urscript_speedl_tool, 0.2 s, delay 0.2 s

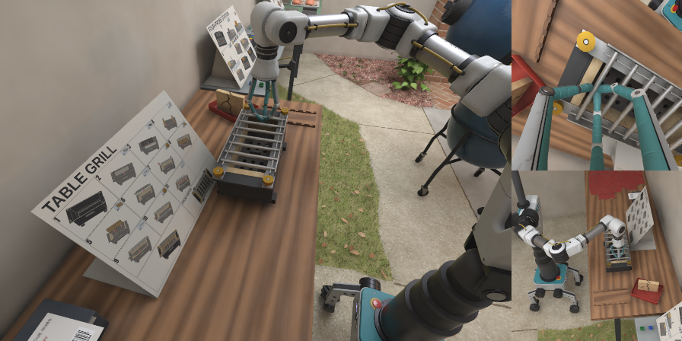R 38 477 738, 0 100 0, -23 0 -97, 5, tips 0 -14 199, 6 4 199, -4 4 200. Base. Camera 1462, 2 70 71, 100 -3 0

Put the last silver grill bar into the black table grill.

speedl(in_tool([0.000, 0.000, 0.000, 0.00, 0.00, 0.00]), a=5)
rq_move(215)
set_thumb([0.000, -0.011, -0.002])
set_index([0.026, 0.013, 0.002])
set_middle([-0.024, 0.014, 0.000])
set_base([0.000, 0.000, 0.00])
